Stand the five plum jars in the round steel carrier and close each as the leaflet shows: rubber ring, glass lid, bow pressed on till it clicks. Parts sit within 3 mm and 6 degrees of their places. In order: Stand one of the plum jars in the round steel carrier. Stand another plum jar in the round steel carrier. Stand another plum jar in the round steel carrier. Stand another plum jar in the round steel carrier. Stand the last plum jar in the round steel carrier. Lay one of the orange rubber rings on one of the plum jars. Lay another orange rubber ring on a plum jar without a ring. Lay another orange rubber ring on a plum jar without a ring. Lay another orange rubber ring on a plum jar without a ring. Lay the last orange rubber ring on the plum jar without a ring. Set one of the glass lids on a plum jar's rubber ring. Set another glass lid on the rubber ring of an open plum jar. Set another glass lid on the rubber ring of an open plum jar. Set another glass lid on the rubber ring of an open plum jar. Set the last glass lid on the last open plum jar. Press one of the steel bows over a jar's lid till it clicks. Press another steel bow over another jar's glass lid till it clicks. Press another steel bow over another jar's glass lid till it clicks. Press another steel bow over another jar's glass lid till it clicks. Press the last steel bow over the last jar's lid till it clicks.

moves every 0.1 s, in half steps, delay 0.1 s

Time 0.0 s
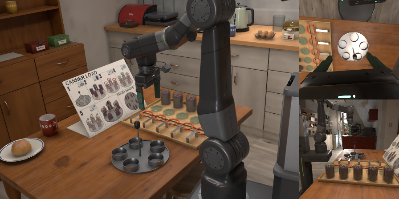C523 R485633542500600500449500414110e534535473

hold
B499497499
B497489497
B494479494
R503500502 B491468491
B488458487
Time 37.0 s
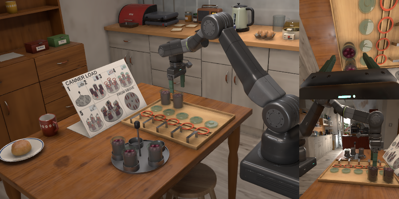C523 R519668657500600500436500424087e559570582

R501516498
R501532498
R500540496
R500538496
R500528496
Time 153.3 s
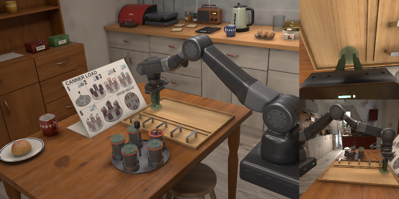C523 R489686653500600500436500423023e539590584

R500456395
R500468380
R501474374
R501476374
R501476374
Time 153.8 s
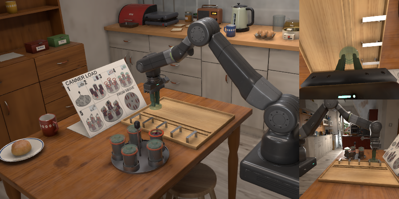C523 R489675626500600500436500423023e543570567

R501476374
R502476376
R502476376
R501476374
R501476374
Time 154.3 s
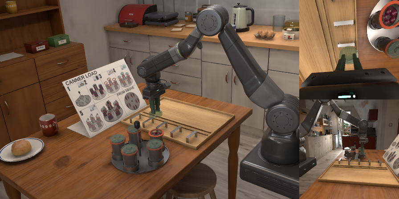C523 R489669593500600500436501423023e549557547

R502476376
R502478381
R501486398
R501496422
R500512454
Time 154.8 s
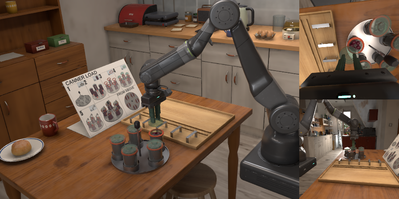C523 R489664561500600500436501423023e556549531

R500522480
R502518495
hold
hold
hold
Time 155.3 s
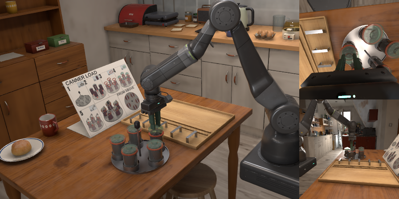C523 R489668554501600500436500423023e554549528

hold
hold
R504498502
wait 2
R502498501
hold
R502500501
R503506499
R503512499
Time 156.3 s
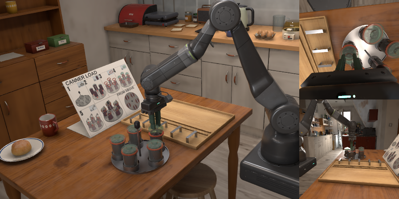C523 R489668555501600500436500423023e554549528

R502514501
R502512501
hold
R503502499
hold
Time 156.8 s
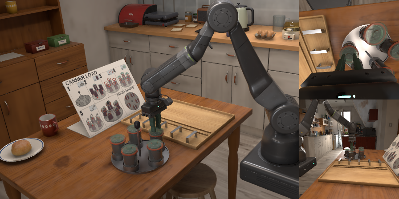C523 R489671555501600500436500423023e553551528

hold
R503498499500500500521
hold
hold
hold
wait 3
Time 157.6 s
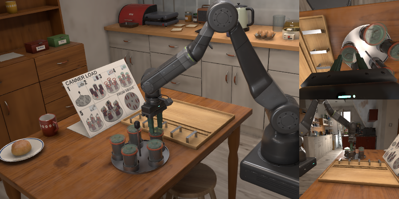C523 R489671555501600500436500423044e553551528

hold
R505478502
R515458505500500500540
R538460512501500503540
R564482519500500500540
R587506525500500500540
R605522531500500500540
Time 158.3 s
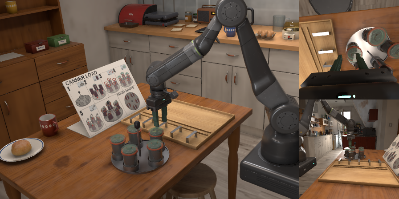C523 R496665557500600500436500423045e561546529

R612530534500500500526
R610534533
R593538528
R572540521
R541538511
